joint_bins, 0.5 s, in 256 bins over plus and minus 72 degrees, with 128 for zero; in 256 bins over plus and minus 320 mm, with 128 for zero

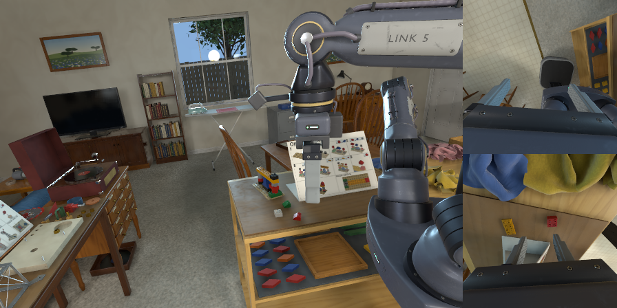R joints 102 39 -15 59 24 78 20, -72 -701 153, 19 16 -97, -66 75 0, 48. L joints -1 -2 9 88 -19 98 8, 351 271 463, 0 0 -100, 0 -100 0, 110. Torso joints 577. Base. Camera 358 686 661, 29 -90 -33, -96 -27 -11

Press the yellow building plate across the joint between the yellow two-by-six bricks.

117 150 129 103 129 127 147 112 128 128 128 128 128 128 128 255 128 128 128 128
